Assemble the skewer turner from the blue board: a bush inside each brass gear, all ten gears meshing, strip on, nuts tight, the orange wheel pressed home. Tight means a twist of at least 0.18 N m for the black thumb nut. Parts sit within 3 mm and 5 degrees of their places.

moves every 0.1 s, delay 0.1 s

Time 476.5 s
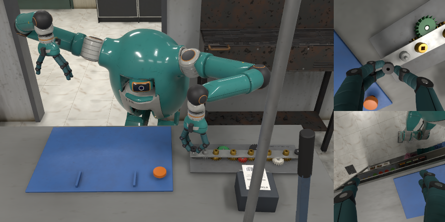C534 R375672572499600500597501475126t500425646i512574647m488574647e333640627 L522709493500600501584501445017t500517645i512482646m488484646e583656536

L500506500
L500506500
L500500500
Lt500494498m500503499
hold
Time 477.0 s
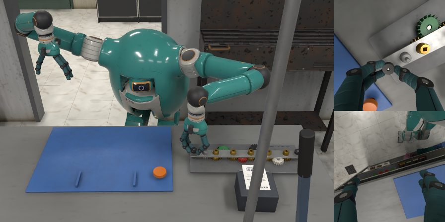C534 R375672572499600500597501475126t500425646i512574647m488574647e333640627 L522710493500600501584500445017t500518645i512482646m488484646e583657536

Li500506498
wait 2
L500500500500503500500i500506499m500502500
L499500500500518500500t500495499i500505499
L498501499500534500500
L498501499500547500500
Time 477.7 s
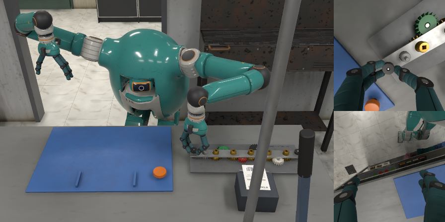C534 R375672572499600500597501475126t500425646i512574647m488574647e333640627 L522710493500600501573501431017t500518645i512482646m488484646e583657536

L498501500500553501500t500494498i500506498
L497501500500556501500t500493498i500507498
L497501500500557500500m500503499
L497501501500557500500t500492497i500508498m500504499e499500498
L497501501500558500500
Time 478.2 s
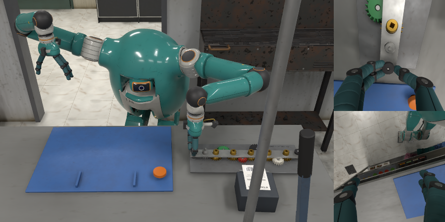C534 R375672572499600500597501475126t500425646i512574647m488574647e333640627 L521710493500600501482501402017t500517645i512482646m488484646e582659535

L497501501500557500500
L498501502500557501500i500509497
L498501502500557501500
L498501502500556500500
L499501502500556500500e500499500
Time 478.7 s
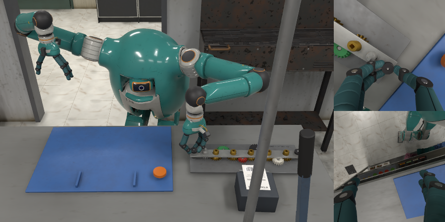C534 R375672572499600500597501475126t500425646i512574647m488574647e333640627 L521710494501600501406501467017t500516645i512481646m488483646e582660535

L499501502500558501500
L499501502500558501500
L500501502500557500500
L500501502500556500500
L500501501500557500500
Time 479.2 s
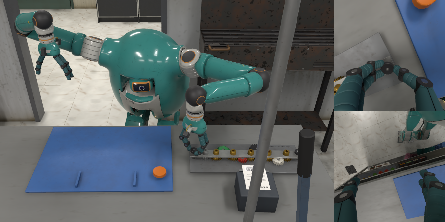C534 R375672572499600500597501475126t500425646i512574647m488574647e333640627 L521710495501600500425501566017t500516645i512481646m488483646e583660536

L500501501501557500500t500495498m500506498
L500501501501557500500e501498501
L500501500501558501500
L500500500500557501500
L500501500500557500500
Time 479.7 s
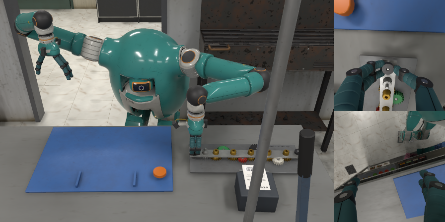C534 R375672572499600500597501475126t500425646i512574647m488574647e333640627 L522711495500600500521500598017t500517645i512482646m488484646e584660537

L500501500500553500500
L499501500501534500500
L499500501501512500500
hold
hold
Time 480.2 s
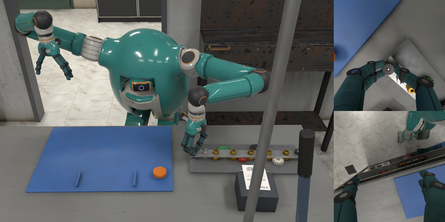C534 R375672572499600500597501475126t500425646i512574647m488574647e333640627 L522711494499600500574500568017t500517645i512483646m488484646e584661537

L498499501500496499500t500495498i500505498m500503499
L498497501500489499500t500498500i500502500m500501500
L498494501500470500500t500501500i500499500m500499500
L498492501500451501500t500502500i500497500m500498500
L499493500500442500500t500503500i500497500m500498500e499493499
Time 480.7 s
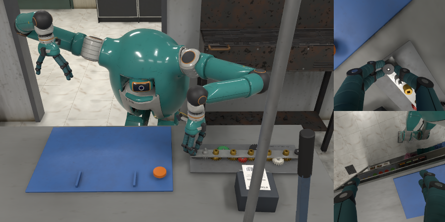C534 R375672572499600500597501475126t500425646i512574647m488574647e333640627 L522709494500600500549500587020t500519645i512482646m488482647e583661536

L499496500500440500500
L499498500500441500500t500501500i500499500m500498500
L500499500500441500500t500501500i500499500m500498500
L500500500500441500500t500501500m500498500
L500501500500440500500
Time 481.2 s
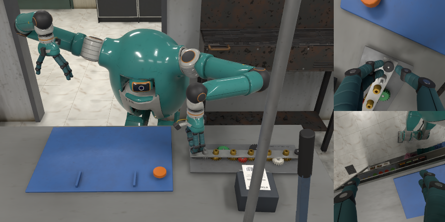C534 R375672572499600500597501475126t500425646i512574647m488574647e333640627 L521707494500600500445500583024t500521645i512480646m488480647e583659536

L500501500500441500500t500501500m500499500
L500500499500441500500i500499500e500497500
L500500499500441500500
L500500499500441500500
L500501500500440500500
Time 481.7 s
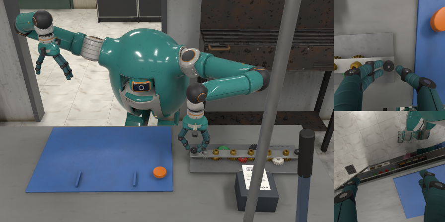C534 R375672572499600500597501475126t500425646i512574647m488574647e333640627 L521707494500600500401500488026t500522645i512479646m488479647e583658536

L500500500500441500500
Re500501500 L500499500500441500500e500495501
L500499499500441500500
L501500500500441500500
L501500500500441500500
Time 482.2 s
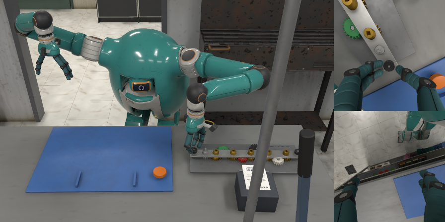C534 R375672572499600500597501475126t500425646i512574647m488574647e333640627 L521707494500600500466500406026t500522645i512478646m488479647e583657536

L501500500500441500500
L500500500500441500500
L500500500500441500500e500497501
L500500500500440500500
L501502501500440500500
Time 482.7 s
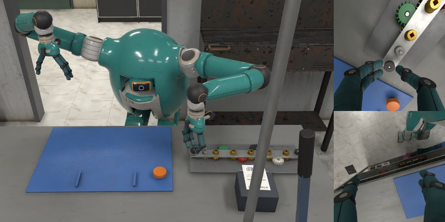C534 R375672572499600500597501475126t500425646i512574647m488574647e333640627 L522707494500600500568500427026t500522645i512478646m488479647e583656537

L501503501500441500500
L500506501501441500500
L500507500501445500500e499497500
L500505500500465500500e500496501
L500501500499487500500e501500501
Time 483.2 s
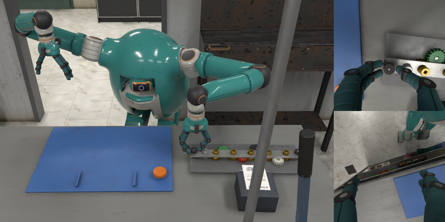C534 R375672572499600500597501475126t500425646i512574647m488574647e333640627 L522710494500600501598500521026t500522645i512478646m488479647e583655537

L500500501500498500500
hold
Lt500496500i500503500m500504500
L500500500500504500500t500495500i500504500m500505500
L500500499500511500500i500504500m500505500
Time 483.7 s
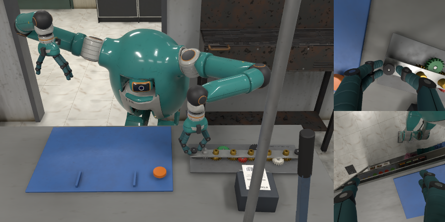C534 R375672572499600500597501475126t500425646i512574647m488574647e333640627 L522710494500600500597500525024t500521645i512479646m488480647e583656537

L500500499500530500500t500501500i500504500m500505500
L500501499500549500500t500501500i500504501m500500499
L500501500500558500500i500504501m500499500
L500500500500559500500t500496499i500500499m500502499e499498500
L500500500500560500500t500493498i500502498m500506499
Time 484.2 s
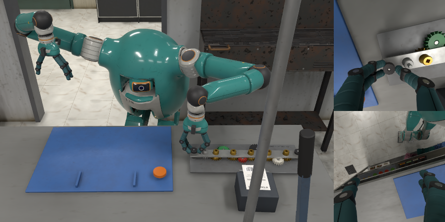C534 R375672572499600500597501475126t500425646i512574647m488574647e333641627 L522710494500600500588500453021t500521646i512484647m488482647e583656537

L499499499500559500500t500489497i500505497m500508498
L499500500500559500500i500506498
L499500500500559500500t500491497
L499500501500560500500i500506498m500507498
L499500501500559500500
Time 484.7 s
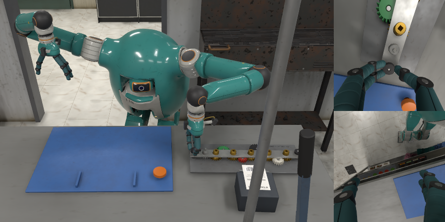C534 R375672572499600500597501475126t500425646i512574647m488574647e333641627 L522710494500600500497500400017t500518645i512484646m488485646e583658536

L499500501500559500500
L499500501500560500500e500499501
L499500501500560500500
L499500501500559500500
L499500501500560500500
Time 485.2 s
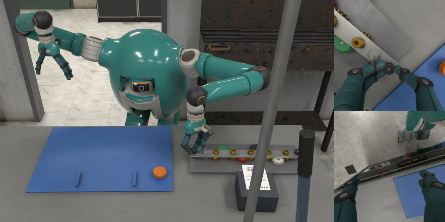C534 R375672572499600500597501475126t500425646i512574647m488574647e333640627 L522710494500600500410500457017t500518645i512484646m488485646e583658536

L499500501500560500500
L499500501500559500500
L499500501501560500500e501499499
L500500501501559500500
L500500501500560500500
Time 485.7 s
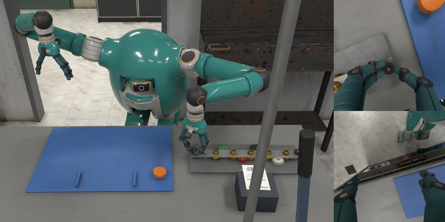C534 R375672572499600500597501475126t500425646i512574647m488574647e333640627 L521710494501600500421500561016t500518645i512484646m488484647e583659536

L500500501500560501500
L500500501500560500500
L500500501500560500500
L500500500500560500500
L500500500501560500500e499499499
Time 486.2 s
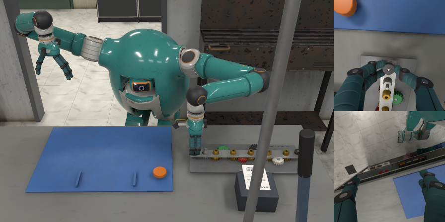C534 R375672572499600500597501475126t500425646i512574647m488574647e333640627 L522710494500600500520500598016t500518645i512484646m488484647e583661536

L500499500500555500500
L500499500500534500500
L500500500500512500500
L499500500500502500500
Li500505499m500508497
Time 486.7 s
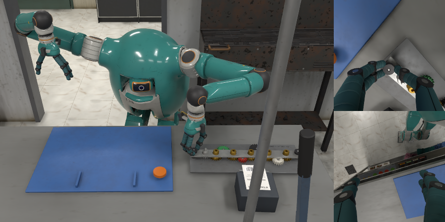C534 R375672572499600500597501475126t500425646i512574647m488574647e333640627 L522710494500600500575500566016t500518645i512484646m488484647e583660536

Lt500494498i500503499m500506498
L500499500500496500500t500498499i500501499m500502499
L500498500500489500500t500501500i500499500m500499500
L500496500500470500500t500502500i500498500m500498500
L500493500500451500500t500503500i500496500m500497500
L500493500500442500500m500497500
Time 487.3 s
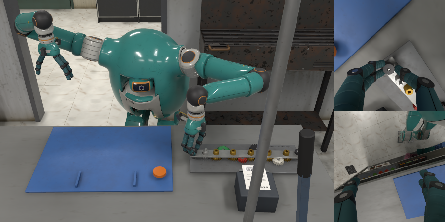C534 R375672572499600500597501475126t500425646i512574647m488574647e333640627 L522709494500600500551500586021t500521646i512482646m488482647e583660536

L499496500500440500500i500498500
L499499500500440500500i500499500m500497500
L500500500500441500500i500499501e500496500
L500500500500440500500
L500500500500440500500
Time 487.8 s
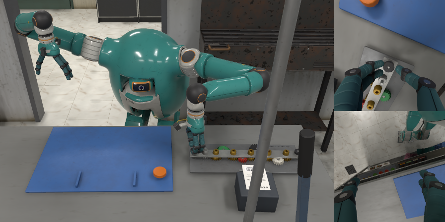C534 R375672572499600500597501475126t500425646i512574647m488574647e333640627 L522708494500600500446500584026t500522646i512480646m488479647e583658536

L499501500500440500500i500499500
L499500499500441500500
Re500501500 L500500499500441500500e500495501
L500500500500441500500
L500499500500440500500
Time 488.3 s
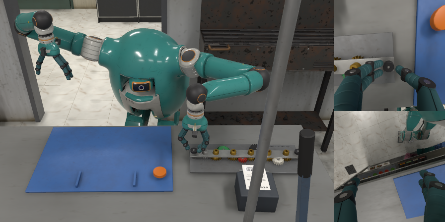C534 R375672572499600500597501475126t500425646i512574647m488574647e333640627 L521708494500600500400500490027t500522646i512478647m488478647e583657536

L500500499500440500500
L501500499500441500500
L501500500500441500500
L501500500500440500500
L500500500500441500500e500497501
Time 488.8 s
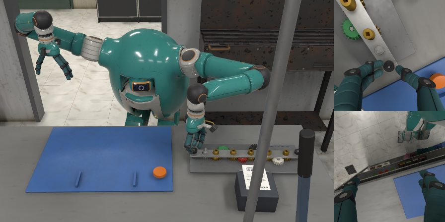C534 R375672572499600500597501475126t500425646i512574647m488574647e333640627 L522708494500600500464500407027t500522646i512478647m488478647e583657536

L500500500500440500500
L501500500500440500500
L501500500500441500500
L501500500501441500500e500497501
L500501501501441500500
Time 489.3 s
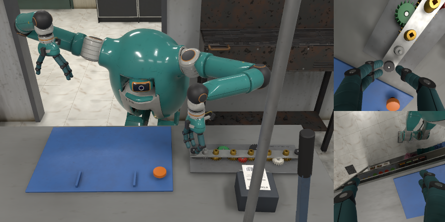C534 R375672572499600500597501475126t500425646i512574647m488574647e333640627 L522708494500600500568500427027t500522646i512478647m488478647e583656537

L500503501500441500500
L500506501500440500500
L500507501500445500500
L500505500500465500500
L500502500500487500500
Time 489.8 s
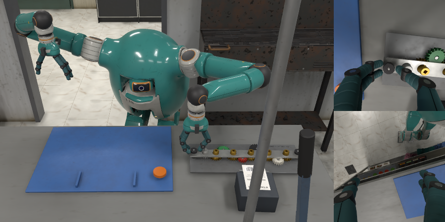C534 R375672572499600500597501475126t500425646i512574647m488574647e333641627 L522710494500600500598500521027t500522646i512478647m488478647e583656537

hold
hold
L500500500500504500500t500496500i500505500m500505500
L500500500500512500500t500495500m500506500
L500500499500530500500t500495500i500505500e498497499
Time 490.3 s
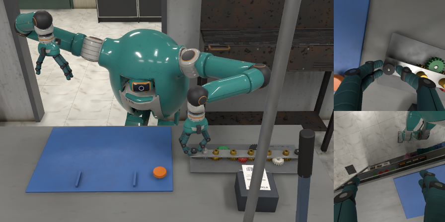C534 R375672572499600500597501475126t500425646i512574647m488574647e333641627 L522710494500600500598500521023t500521646i512480647m488480647e584656537

L500500499500548500500t500500499i500505500m500506500
L500500499500557500500t500497499i500502499m500502499
L500500500500559500500t500493497i500504498m500504498
L500500500500559500500t500490497i500505498m500505498
L499500500500559500500m500505498
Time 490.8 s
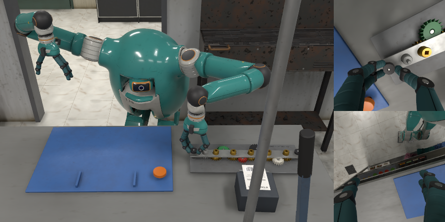C534 R375672572499600500597501475126t500425646i512574647m488574647e333640627 L522710494500600500575500434018t500519645i512484646m488484647e583656537

L499499500500559500500t500491497i500506498m500506498
L499500500500560500500e498499499
L499500501500560500500
L499499501499559500500
L499500501500559500500
